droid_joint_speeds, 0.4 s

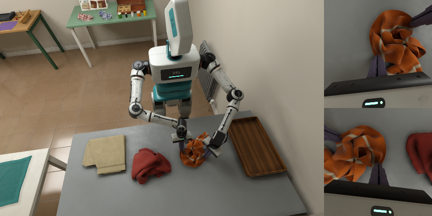R joints 78 12 -100 83 65 -73 75, 515 -14 20, 24 0 -97, 4 -100 1, 3. L joints 73 26 -86 65 82 -70 -24, 591 145 20, 10 -16 -98, -89 -46 -1, 3. Torso joints 390. Base. Camera 917 -160 1143, -58 4 -82, 12 99 -4

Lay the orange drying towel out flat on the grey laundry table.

[0.18, 0.04, 0.08, 0.04, 0.24, -0.15, -0.63, 1.00, 0.22, -0.02, -0.06, 0.15, -0.09, -0.34, 0.01, 1.00, 0.000, 0.000, 0.000, 0.000]
